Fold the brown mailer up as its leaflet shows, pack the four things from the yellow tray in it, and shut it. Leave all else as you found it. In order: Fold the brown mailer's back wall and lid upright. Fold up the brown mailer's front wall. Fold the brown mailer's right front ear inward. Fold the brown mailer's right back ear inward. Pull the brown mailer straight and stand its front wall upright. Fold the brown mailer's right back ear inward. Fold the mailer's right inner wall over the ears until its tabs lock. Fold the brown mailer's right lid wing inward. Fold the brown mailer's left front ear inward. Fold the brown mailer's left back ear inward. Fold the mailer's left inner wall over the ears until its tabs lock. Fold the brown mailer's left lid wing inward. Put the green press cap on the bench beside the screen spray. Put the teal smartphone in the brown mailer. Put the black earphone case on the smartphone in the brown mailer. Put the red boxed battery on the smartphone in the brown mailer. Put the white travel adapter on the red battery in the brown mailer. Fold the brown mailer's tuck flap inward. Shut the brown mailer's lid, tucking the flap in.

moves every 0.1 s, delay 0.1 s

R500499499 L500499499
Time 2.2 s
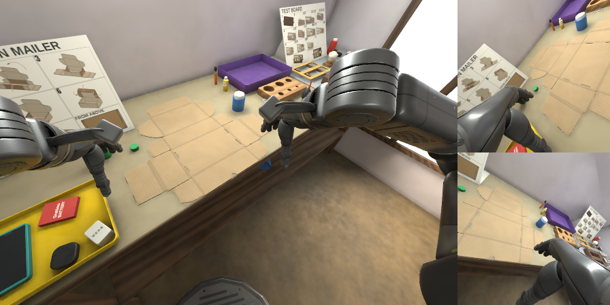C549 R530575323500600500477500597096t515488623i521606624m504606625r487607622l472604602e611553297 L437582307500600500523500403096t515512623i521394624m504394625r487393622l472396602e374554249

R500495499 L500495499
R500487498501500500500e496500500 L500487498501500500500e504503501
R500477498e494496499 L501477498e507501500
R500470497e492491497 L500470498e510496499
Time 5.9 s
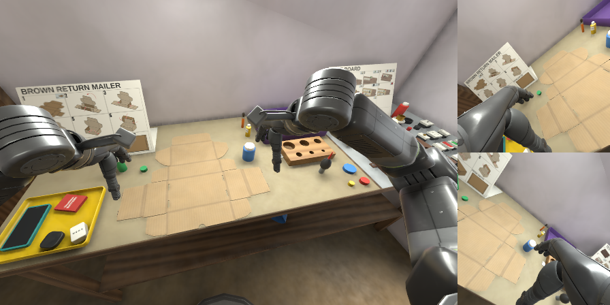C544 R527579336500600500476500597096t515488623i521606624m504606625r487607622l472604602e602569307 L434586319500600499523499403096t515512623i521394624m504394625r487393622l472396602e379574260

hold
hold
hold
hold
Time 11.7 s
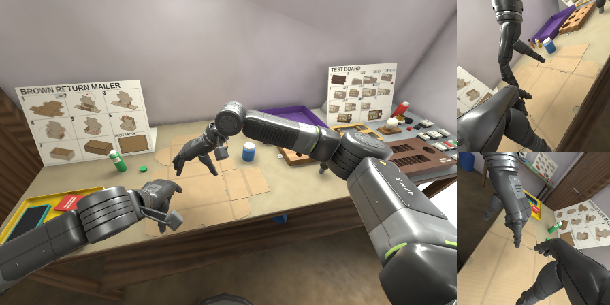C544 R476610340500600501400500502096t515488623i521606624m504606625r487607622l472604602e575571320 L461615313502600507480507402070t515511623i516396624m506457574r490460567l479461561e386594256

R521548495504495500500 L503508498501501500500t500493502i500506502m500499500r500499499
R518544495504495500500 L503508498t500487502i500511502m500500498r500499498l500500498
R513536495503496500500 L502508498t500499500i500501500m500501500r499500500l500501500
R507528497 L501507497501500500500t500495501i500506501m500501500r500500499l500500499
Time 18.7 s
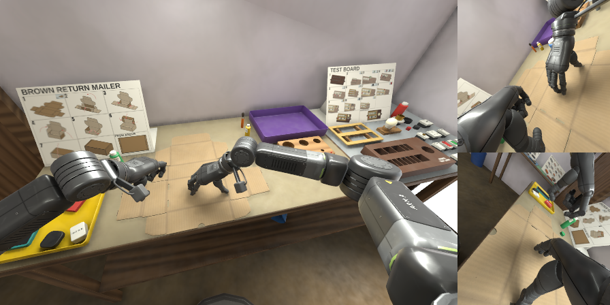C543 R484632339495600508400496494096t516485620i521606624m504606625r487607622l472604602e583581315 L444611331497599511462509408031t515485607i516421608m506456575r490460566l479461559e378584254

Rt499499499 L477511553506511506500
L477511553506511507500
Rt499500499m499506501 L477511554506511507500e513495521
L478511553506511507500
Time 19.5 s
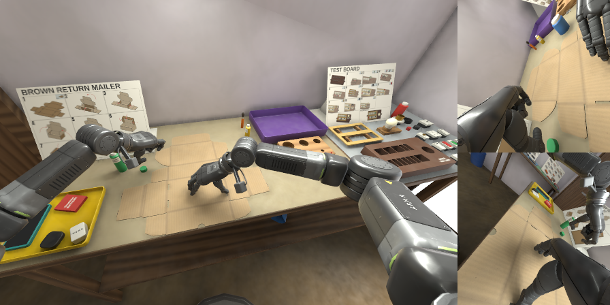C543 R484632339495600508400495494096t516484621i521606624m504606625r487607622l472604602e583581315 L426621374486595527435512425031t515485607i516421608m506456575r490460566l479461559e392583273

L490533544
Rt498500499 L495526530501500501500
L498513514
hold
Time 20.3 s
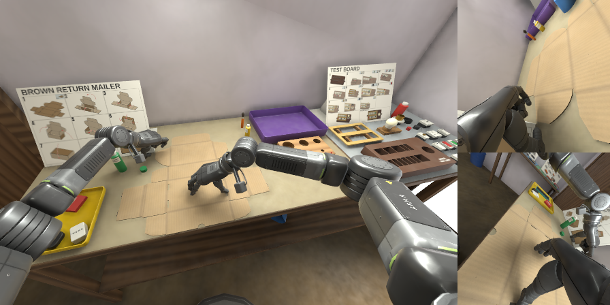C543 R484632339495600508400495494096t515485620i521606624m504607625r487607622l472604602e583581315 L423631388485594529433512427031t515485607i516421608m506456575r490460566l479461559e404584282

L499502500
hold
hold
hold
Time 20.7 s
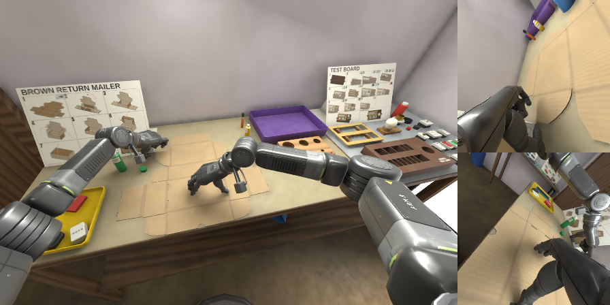C543 R484632339495600508400495494096t515484621i521606624m504607625r487607622l472604602e583581315 L423631388485594529433512427031t515485607i516421608m506456575r490460566l479461559e404584282

L500506501
L501512502
L502514502
L501510502
L500505501
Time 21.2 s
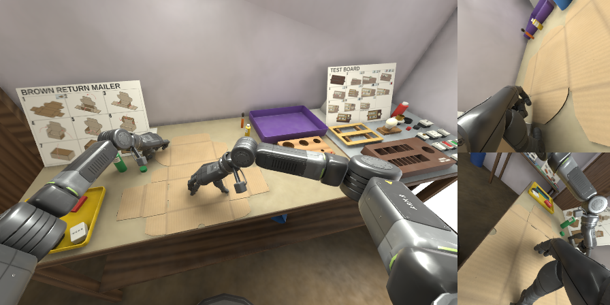C543 R484632339495600508400495494096t515484620i521606624m504607625r487607622l472604602e583581315 L424635388485594529433512427031t515485607i516421608m506456575r490460566l479461559e406585282

hold
hold
L501502501
L503502502t501500501
L505502502
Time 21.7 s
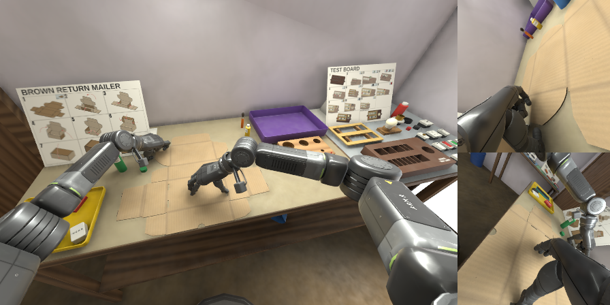C543 R484632339495600508400495494096t515484621i521606624m504607625r487607622l472604602e583581315 L424635389484594529433512427031t515485607i516421608m506456575r490460566l479461559e406585282

L506501502
L504498502
L501496501t503501500
L496496500
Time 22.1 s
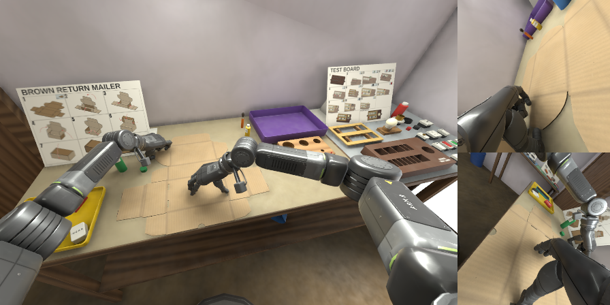C543 R484632339495600508400495494096t515484620i521606624m504606625r487607622l472604602e583581315 L426635389484594529433511427031t514485608i516421608m506456575r490460566l479461559e407585283

L493499499
L493503499
L497506500t499500500
L503504501
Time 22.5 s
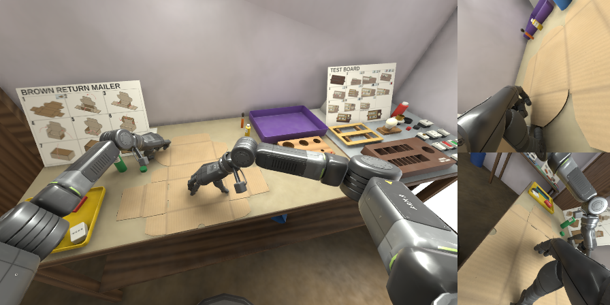C543 R484632339495600508400495494096t515484620i521606624m504607625r487607622l472604602e583581315 L424635389485594529433512427032t517486608i516421608m506456575r490460566l479461559e406586282

L508502502
L506500502500501500500t500499500
L503497502
L501495501500502500500
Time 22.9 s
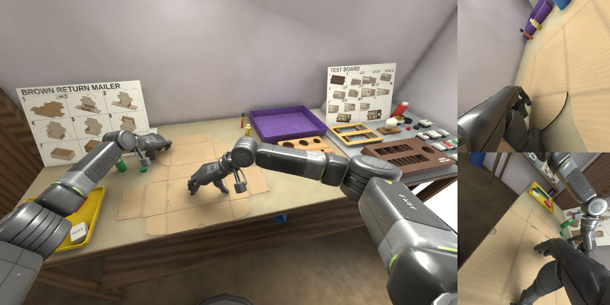C543 R484632339495600508400495494096t515484620i521606624m504606625r487607622l472604602e583581315 L426635389484594529432512427032t515486608i516421608m506456575r490460566l479461559e407585283

L502492501
L503490501
L504488502500501499500
L506486502500502499500
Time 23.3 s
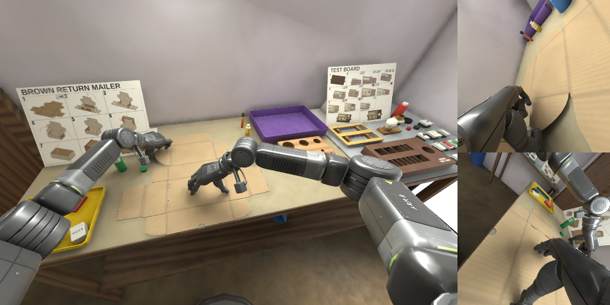C543 R484632339495600508400495494096t515484620i521606624m504606625r487607622l472604602e583581315 L426633389485594530431511428032t515486608i516421608m506456575r490460566l479461559e407585283

Rm498507500 L509485503500502499500
L514484503500503500500t501498499
L518484504500503500500e504490507
L523485505500503500500
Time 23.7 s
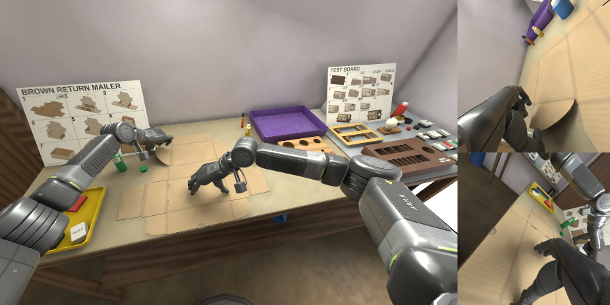C543 R484632339495600508400495494096t515484620i521606624m504606625r487607622l472604602e583581315 L429628390486594530430512430032t515486608i516421608m506456575r490460566l479461559e407583284

L526488506500503499500t503497499
Rm500504501 L528492506500504499500
L528498505499504499500
R501513500m501502501 L520507503499506500500t505498499
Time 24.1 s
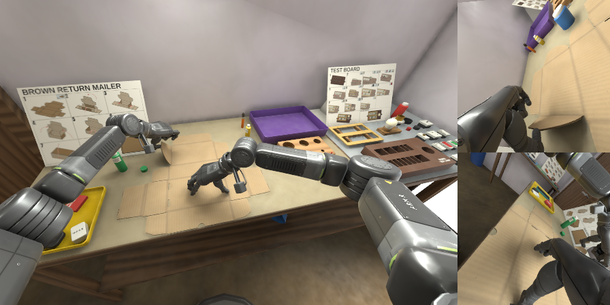C543 R484632340495600508400496494096t514483620i521606624m502610625r487607622l472604602e583581315 L438621392487594531426512434030t513484607i516421608m506456575r490460566l479461559e411579288

Rm501501501 L508512501500507500500t503500500i500502499
Rm501500501 L499508500502507500500t500497500i500503499m500500499
Rm501499501 L496503500t499494499i501507498m500500497r500500497l500500498
Rm501499502 L496500501503502500500t500487498i502512497l500500497
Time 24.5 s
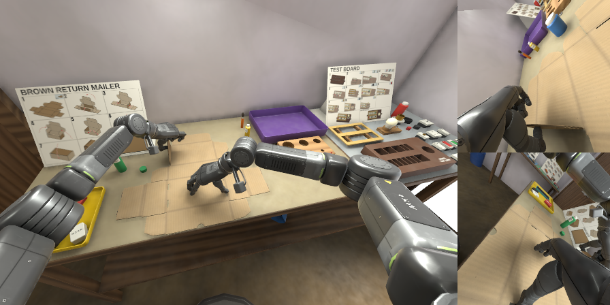C544 R483632339495600508400496494096t515483620i521606624m503610625r487607622l472604602e582581315 L442624392490594532421512440028t516483607i516423607m506456574r490460566l479461559e413580288

Rm501498502 L495500501503502500500t501486498i502512497m500500497r500500497l501500497
L496500501503502500500t501486497i502511497m500500497r500500497l501499497
Rm501497502 L496500502502502500500t501492498i501505499m500500497r500500497
L496500502502501500500t501495499m500500497r500500497l500500498
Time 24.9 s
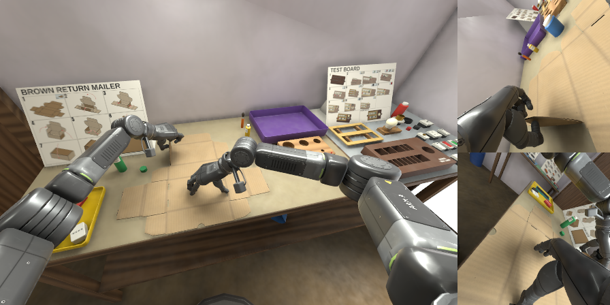C544 R483632339495600508400496494096t515483620i521606624m504610625r487607622l472604602e583581315 L440624392491593535419514443010t517471605i518436604m506456571r490460562l479461556e412581287

Rm501496502 L496500501503501500500t500500501i499498501m500500497r500500497l500500498
L495500501503501501500t500501500m500500497l500500498
Rm501495502 L495501501503502501500t500499500i500504500m500500497r500499497l500499498
L496500501503502500500t502487494i502512497m500500497l500499498
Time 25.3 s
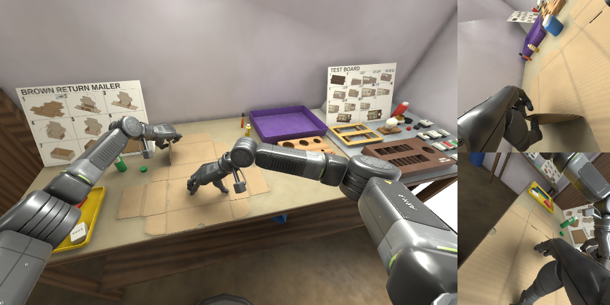C544 R483632339495600508400495494096t515483620i521606624m504609625r487607622l472604602e583581315 L439624392491592539418515445007t517469605i518437604m506456567r490460559l479460553e411582286

Rm502494502 L496501501502502500500t502488495i502510497m500500497r500499498l500499498
L496500501502502500500t502487494i502508497m500499498r499499499
Rm502493502 L497500501502502500500t502490495i501507497l500499499
L496500502503501500500r499498499
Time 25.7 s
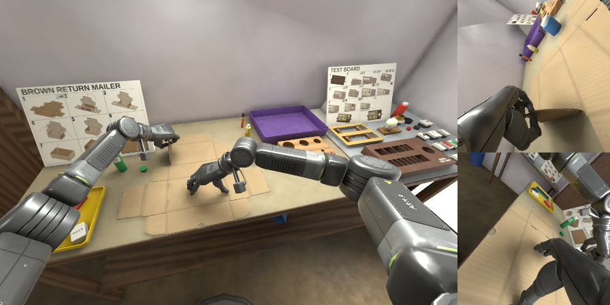C544 R483632339495600508400495494096t515482620i521606624m504609625r487607622l472604602e583581315 L437624393492590542416517448000t518462603i520444603m506456563r490459556l478459551e411583286

L496501502503501501500t501486493i501512495
Rm502492503 L495501503503501501500t502485493i502512495
L495501503503501500500t502484492i502512495
Rm502491503 Lt502483491i501512495
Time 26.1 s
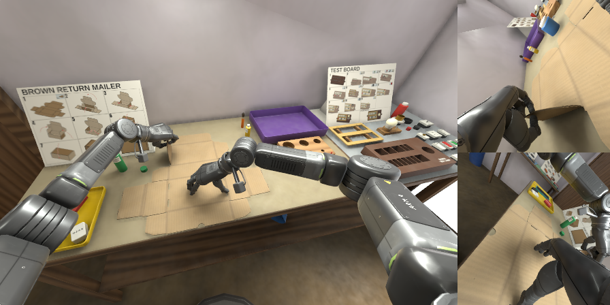C543 R483632340495600508400496495096t515482620i521606624m504609625r487607622l472604602e583581315 L436624393492588546415518450000t518462604i520446604m506455563r490457556l478458551e410584285

hold
L499502503500500500500t503482490i502512494
Rm502490503
hold
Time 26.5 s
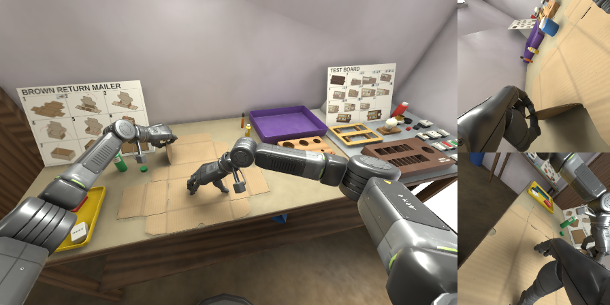C543 R483632340495600508400495495096t514482620i521606624m504609625r487607622l472604602e583581315 L436624393493588547415519451000t518463605i520447605m506455563r490457556l478458551e409584285

Rm502489503
hold
L500494501
Rm502488503 L503478495501500501500
L506464487502500502500e474491488
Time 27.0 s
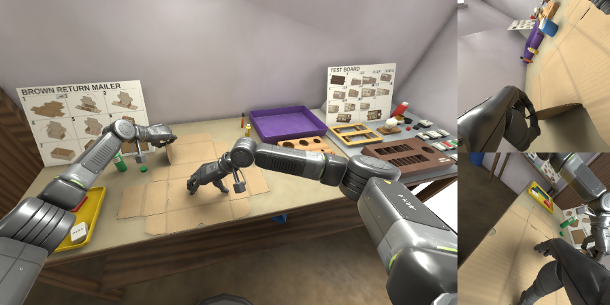C543 R483632339495600508400495494096t515482620i521606624m504608625r487607622l472604602e583581315 L436623393493588547415519452000t517462606i519447605m506455563r490457556l478458551e409584285

Rm502488503 L506457478503500502500e467489484
L506458472503500502500
Rm502488503 L507461469503500501500
Rm502487503 L508465466502499501500t503482487i502512492
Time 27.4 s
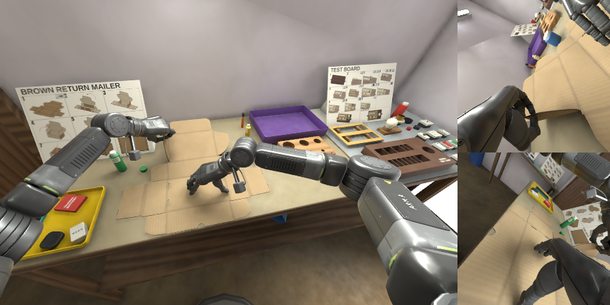C544 R483632339495600508400495494096t515482619i521606624m504608625r487607622l472604602e583581314 L439607382490585551413518453000t517462607i519447606m506455563r490457556l478458551e396581277

L508468462502499501500
Rt497502501 L509472458502500502500t504479486i503515491
L509478456502500502500
Rm502487504 L510483455503500501500
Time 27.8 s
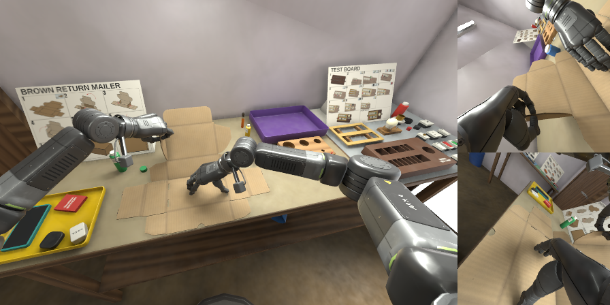C544 R483632339495600508400495494096t515481619i521606624m504607625r487607622l472604602e583581314 L442598367488583554413517454000t516461607i520447606m506455563r490457556l478458551e386579268

L510489454503500500500
L510495453503501500500
Rm501486503 L510501453503502499500e482504470
L510507453504503498500e482506466
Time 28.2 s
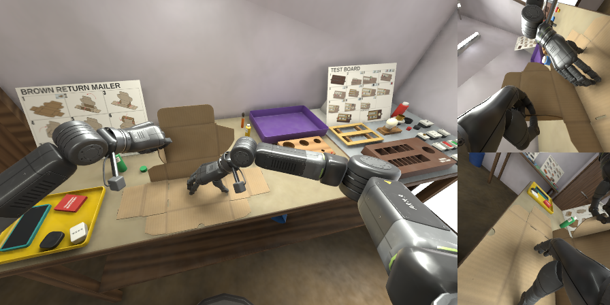C544 R483632339494600508400495494096t514482620i521606624m504607626r487607622l472604602e583581314 L445595352488581558413519455000t516461608i519447607m506455563r490457556l478458551e381580260

Rt498503500 L510511453505504496500e483508463
L508512464504504497500t503489493i501508495e488508470
L505507482502502498500t501500500i500501500e494504485
Rt500502501 L502501496t501501500i500499500
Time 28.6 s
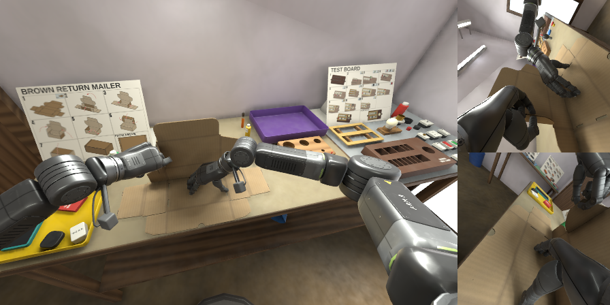C544 R483632340494599508400495494096t512483619i521606624m504607626r487607622l472604602e583581315 L449599337494577564411525461000t515461608i519447607m506455563r490457556l478458551e374583247

Rm502487502 L501498502t501502500i500498500
L500498503t500500499i500499499
Rt501502501 L500499503499499501500t501502499i500498500m500500502r500501501l500501501
Rt502502501 L499499503t501505499i499494500m500501506r500501502
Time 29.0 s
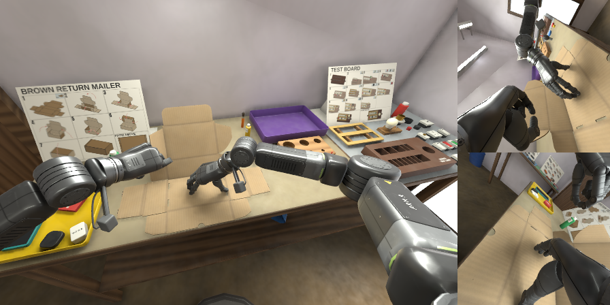C544 R483632339494599508400495494096t513483619i521606624m504607625r487607622l472604602e583581315 L449598337494577564412525461000t516463607i519445607m506455563r490457556l478458551e374583247

L497498504t502509501i499490501r500502506l501502505
L493497505499499500500t501504500i499495501r500501504l501501504
Rt502501501 L488496505498499501500t501506500i499493501m500500502l501501506
Rm502486503 L482497507497499501500m500500505r501502503
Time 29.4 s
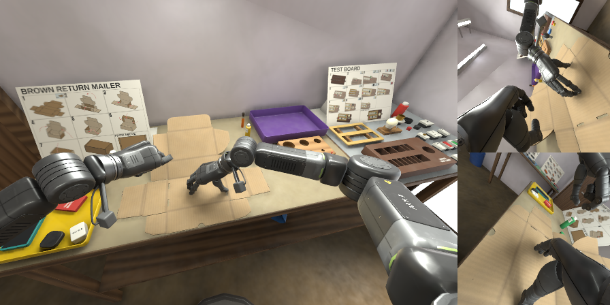C544 R483632339494599508400495494096t513483619i521606624m504607625r487607622l472604602e583581315 L447598338493578563412524459008t517469607i518437608m506456569r490459561l478460555e374582248

Rt503501501 L474499510495500500500t500506500i499494500m500500505r501502503l500501504
L466502516494502499500t500503500m500500504r500501503l500500502
L458506520492503499500
L452509524491504499500t500500499r500499501
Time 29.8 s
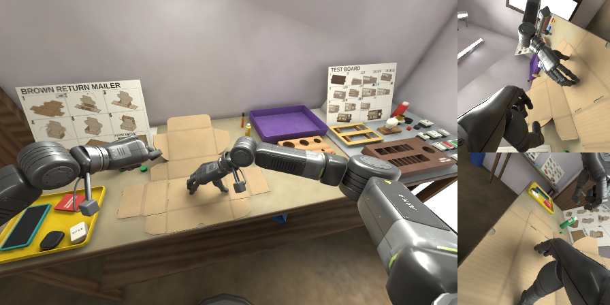C544 R483632340494599508400495494096t514482619i521606624m504607625r487607622l472604602e583581315 L434598344494582556411521459016t517475607i517431608m506457574r490461564l478461559e372577246

L450510525490504498500r500499501
Rt503502501 L450510526490504498500r500499501
L451511525491504498500r500499501
R506503498 L449511526491504498500r500500501
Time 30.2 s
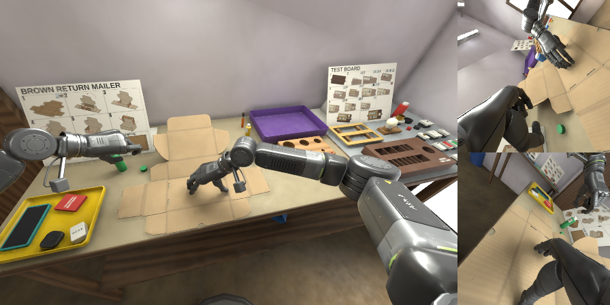C544 R483632340494599508400495494096t514483619i521606624m504607625r487607622l472604602e583581315 L415603353499589545410518461016t518474606i517431608m506457574r490460565l478460559e374577251

R508486499498502494500t503501501 L449511526490504498500
R512474501498505495500t503502501i500499500m501484502r500499500l500499500 L461507520492503499500
R517470504499509497500t499504502m500495500 L480503510
R524478506499514499500t498505503i500498500m499507498r500498500l500499501
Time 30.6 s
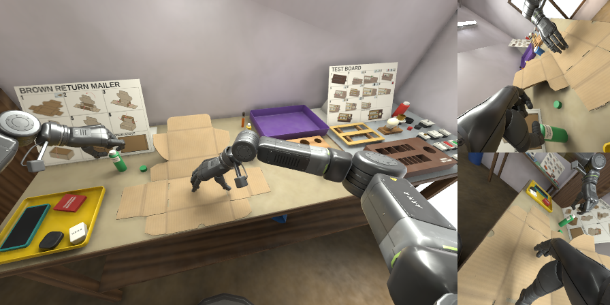C544 R487626339499600507400499498096t517484621i521605624m505593628r487606622l472603603e585578314 L401607359503593536408517464016t517474606i517431608m506457574r490460566l478460559e379575259

R530489508499518500500t498505503m499511498
R534496510498520500500t499504502i500498501m499508498r500498500l500499501
R534500511498520500500i500499501e526493486
R534500512498520500500t500502501i500498501m500499500r500498500l500498501
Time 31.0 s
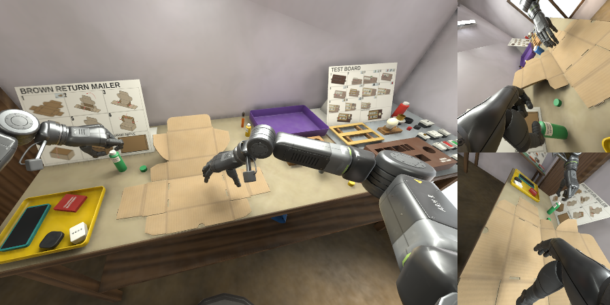C544 R499622343500600504403499525096t515491624i521603625m504603625r488604622l472603603e596574310 L400607360502593536408517464016t517474606i517431608m506457574r490460566l478460559e380575261

R534500511499520501500m500499500
R534500510499520500500t500502500r500498500l500498501
R534499511499520500500t500509502i500496501m500497500
R533499512499520500500t500501500i500499500m500499500r500497500 L500499499
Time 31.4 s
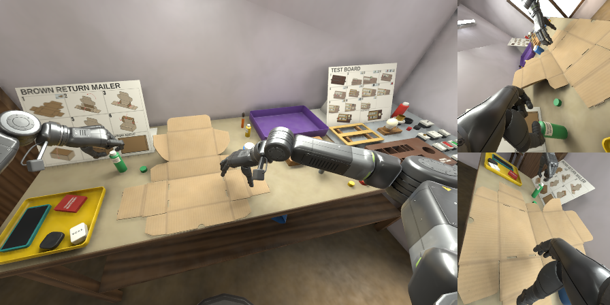C544 R510623347501600503411499546094t515493624i521601626m504602625r488602622l472601604e603573305 L400607360502593536408516463016t517474606i517431608m506457574r490460566l478460559e380575261

R534500511498521501500t500509502i500495501m500497500r500498500
R532503510498520501500t500498499i500500499r500498500l500502499
R529507509499517500500t500503500i500499500l500499501
R522515507499513500500t500510501i500495501m500496500
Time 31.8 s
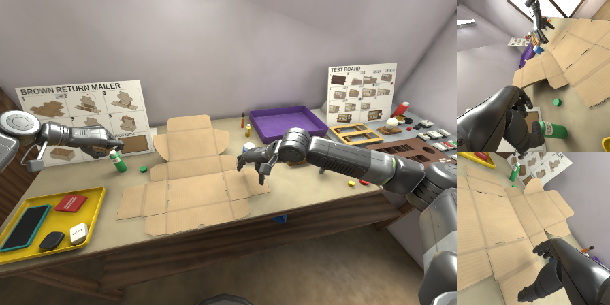C544 R523623352500600500427500568085t515498626i521597626m504599625r488600622l472601604e610572299 L400607360502593536408516463016t517474606i517431608m506457574r490460566l478460559e380575261

R515523504500508500500t500497499i500501500m499500500
R508527501500505500500i500501499
R503525500m500502500
R500517499
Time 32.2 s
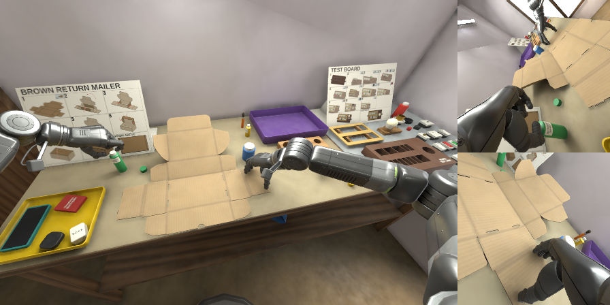C544 R528631354499600501435499576087t515496624i521598625m504597625r488599622l472598606e612575296 L400607360502593536408516463016t517474606i517431608m506457574r490460566l478460559e380575261

Rt500499500
R502515497
Rm500504501
Rm500505501
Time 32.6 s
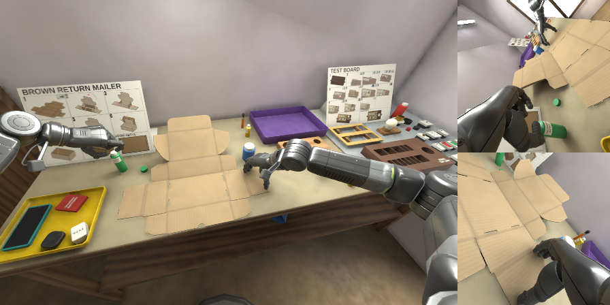C543 R527632355500600501435499576088t515494624i521598625m504595624r488599622l472598606e612575298 L400607360502593536408517463016t517474606i517431608m506457574r490460566l478460559e380575262

Rt500502500m500506502
hold
Rm501507502 L501498501
Rt501502501m501508502 L502497501
hold
Rm500509502
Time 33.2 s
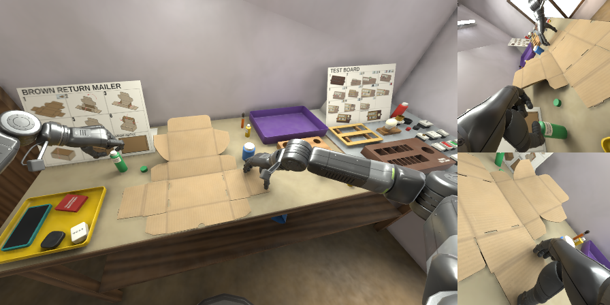C543 R527632355499600502435498576087t515495624i521598625m504596625r488599622l472598606e612575297 L400607360502593536408517463016t517474606i517431608m506457574r490460566l478460559e380575262

Rm500509501
Rt500502500m500510501
hold
Rm500511500 Lt506497502i500495503m500500503
Lt528483503i499477509m499497521r500503508l500500502
Rm500512500 Lt545464494i501450505m497462549r497485541l499498522
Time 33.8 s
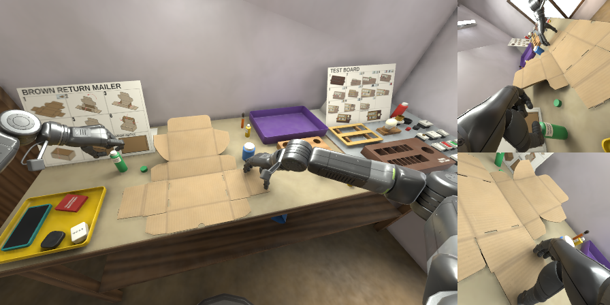C543 R528631355499600502435498576087t515495624i521598625m504596625r488599622l472598606e612575297 L400606360502593536408516463016t521473607i517428610m506457576r490460566l478460559e380575262

Lt543448480i506438490m497409538r494437553l490471543
Rm500512500 Lt520442468i509453484m499399510r493403529l481428531
Lt495452469i508477486m501429484r495408492l483423507
Rm500512500 Lt487471481i505492492l487447487
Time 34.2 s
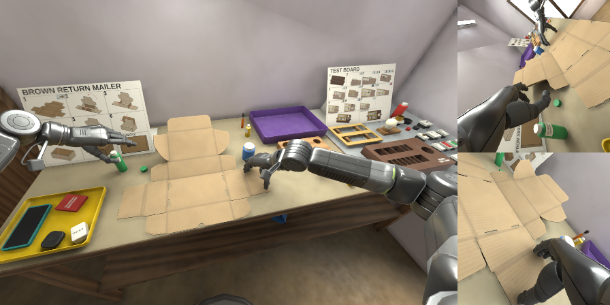C543 R528631355499600502435498576087t515496624i521598625m504597625r488599622l472598606e612575297 L400606360502593536408516463037t570416586i523364604m503365618r484387619l466415605e380575262

Rm500512500 Lt489488493i503494494m501490491l498481488
L501501502t494496499i502496496m500493493r499495495l500493494
L505509506500495501500t497499501l501496495
Rt501501501 L511522512501488503500
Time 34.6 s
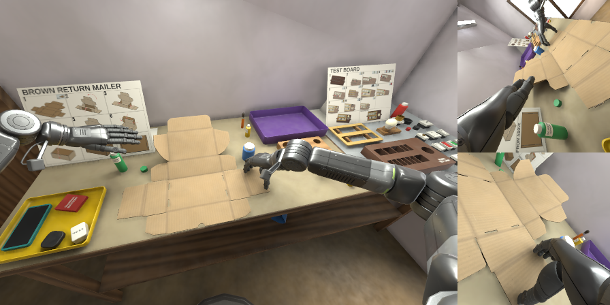C543 R528632355499600502435498576088t515496624i521598625m504599625r488599622l472598606e612575297 L400606360502593536408517463029t557396574i527357597m504348604r483356598l460380589e380575262

L515533516502482504500t501501500m500500499
L514538517503481505500
Rt501500500m500508500 L511540515504483504500t499500500e503513497
Rt501505501i500497501m500501500 L509542515504485504500t499500500
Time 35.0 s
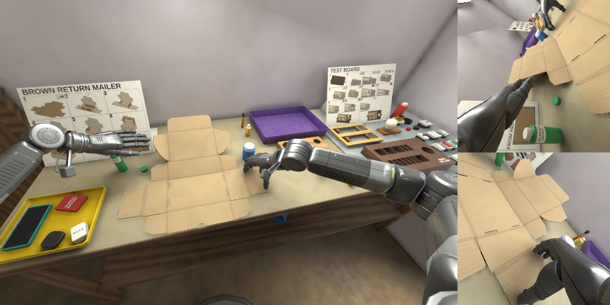C543 R527632355499600502435498576090t515495625i521598625m504603625r488599622l472598606e612575297 L404619366489592537418513444030t556397574i527357597m504347602r482355597l461377585e381581261

Rt500512502i500493502m500497501 L511536519506489503500
Rt501519502i500490502m500494501 L517528524507494501500
L524518527506499499500
Rt501522502i500491501m500494501 L527514525503502497500
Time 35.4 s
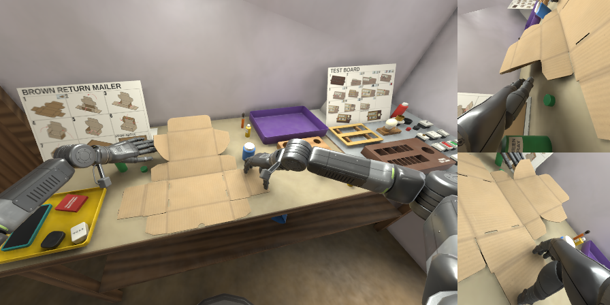C543 R527632355499600502435498576089t515495625i521595626m504602625r488599622l472598606e612575298 L409632373482589542425516435030t555396574i527357597m504347602r482355597l461377585e387587265

Rt501523502m500493501 L527505521500506496500
Ri500491501 L523497515498509496500
L516482508498512498500
L509471501498514500500
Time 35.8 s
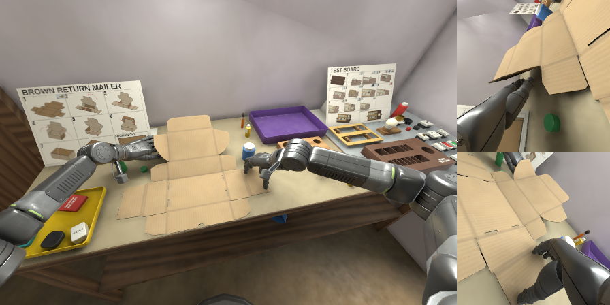C543 R527632355499600501435499576087t515496625i521594626m504602625r488599622l472598606e612575297 L419633380490590543421519442030t555396574i527357597m504347602r482355597l461377585e394587272

L504464494496516500500
L502465487494518499500
L503471482490517497500t503501500
L504477478487515495500
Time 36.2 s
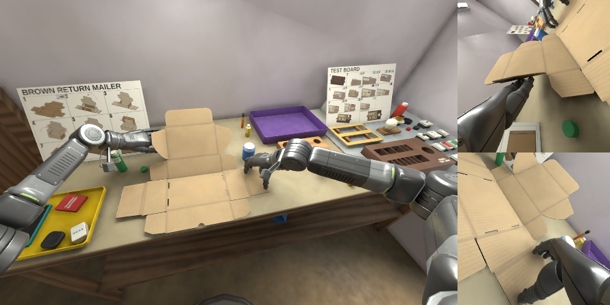C543 R527632355499600501435499576087t515496625i521594626m504602625r488599622l472598606e612575297 L421620377500592540410517460030t555396575i527357597m504347602r482355597l461377585e394581275

L506483476484512494500
L507487474483511494500
L508491473482508495500t499499500e501488506
Re500501500 L508495472481506496500t498498500e500490504
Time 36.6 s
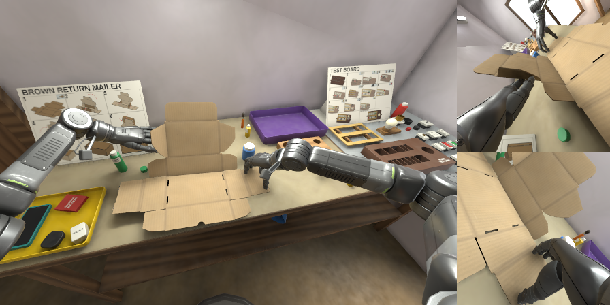C543 R527632355499600501435499576087t514496625i521594626m504602625r488599622l472598606e612575297 L423614367512597520406517471030t558397575i526357597m504347602r482355597l461377585e395576278

L507498471480504496500t499499499
L508500470479504496500t498499499
L508503469479503497500t499500500
L509507467480503498500
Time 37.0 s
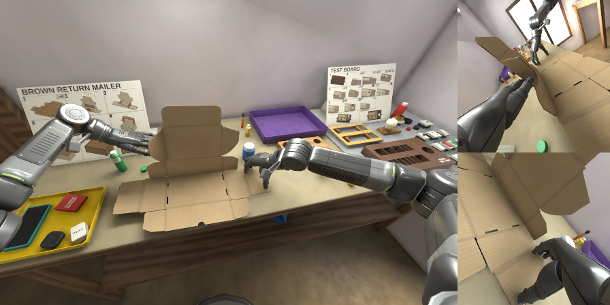C543 R527631355499600501435499576087t514497625i521594626m504602625r488599622l472598606e612574298 L426613356517599497405515472029t556396574i526357597m504347602r482355597l461377585e394574278

Rt501520502i500492501m500494501 L508511468481502499500
L509514469482502500500
L508516472484502501500i503499500
L507517476486502501500
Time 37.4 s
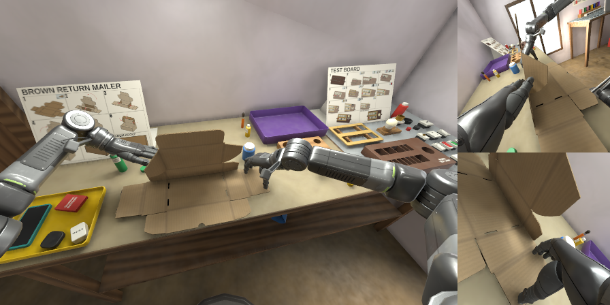C543 R527631355499600501435499576086t514497625i521594626m504602625r488599622l472598606e612574298 L429617341518593469405509471029t555396574i525357597m504347602r482355597l461377585e393578276

L505513484491502501500i503500500
Rt501521502
L501502499499501501500i501502502
Li501500500
